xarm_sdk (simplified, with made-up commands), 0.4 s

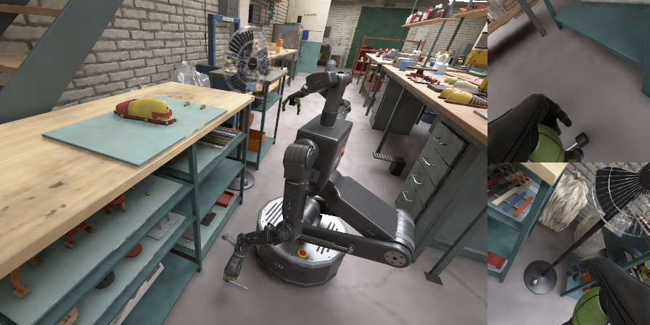R 317 -325 764, 1 0 -100, 100 -1 1, 83, tips 15 -2 125, 24 96 125, 6 97 125, -10 40 66, -21 39 60. L 214 402 59, 13 -3 -99, 19 -98 6, 23, tips 15 -20 125, 15 -73 126, 7 -43 74, -10 -40 66, -21 -39 59. Base. Camera -181 959 1178, 46 -72 -52, -82 -57 7
right.set_servo_cartesian([316.9, -324.6, 764.0, 179.7, 0.2, 89.4])
right.set_gripper_position(736)
right.move_thumb(15.1, -2.0, 124.6)
right.move_index(23.5, 95.8, 125.1)
right.move_middle(6.4, 96.5, 125.2)
right.move_ring(-9.6, 40.0, 66.5)
right.move_little(-21.5, 39.4, 59.5)
left.set_servo_cartesian([213.7, 402.1, 59.4, 176.5, -7.1, 11.5])
left.set_gripper_position(205)
left.move_thumb(15.2, -19.9, 124.6)
left.move_index(14.9, -72.6, 125.8)
left.move_middle(6.6, -43.5, 74.4)
left.move_ring(-10.3, -40.3, 65.9)
left.move_little(-21.1, -39.2, 59.2)
base.move(0.0, 0.0, 0.0)

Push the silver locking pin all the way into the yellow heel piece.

right.set_servo_cartesian([317.1, -324.6, 763.6, 179.6, 0.2, 89.4])
right.set_gripper_position(742)
right.move_thumb(15.1, -2.1, 124.9)
right.move_index(23.6, 96.1, 124.8)
right.move_middle(6.5, 96.6, 125.2)
right.move_ring(-9.6, 40.0, 66.6)
right.move_little(-21.4, 39.4, 59.6)
left.set_servo_cartesian([217.4, 402.7, 32.2, 178.8, -4.7, 14.4])
left.set_gripper_position(114)
left.move_thumb(14.8, -22.3, 124.0)
left.move_index(15.3, -70.5, 125.1)
left.move_middle(6.4, -43.5, 74.3)
left.move_ring(-10.0, -40.2, 66.0)
left.move_little(-21.3, -39.1, 59.8)
base.move(0.0, 0.1, 0.0)
